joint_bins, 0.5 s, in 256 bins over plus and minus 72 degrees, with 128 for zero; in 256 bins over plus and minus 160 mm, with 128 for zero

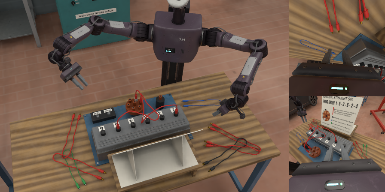R joints 140 58 -144 49 -71 79 -148, 562 -475 371, 42 73 -54, 86 -50 0, 23. L joints 118 52 -127 87 -74 46 -10, 479 270 142, -22 -43 -88, 76 -64 12, 34. Torso joints 680. Base. Camera 1642 -46 1590, -65 -6 -76, -11 99 1

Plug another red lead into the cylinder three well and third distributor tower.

128 128 128 128 128 128 128 54 111 125 126 114 133 128 134 81 128 128 128 128
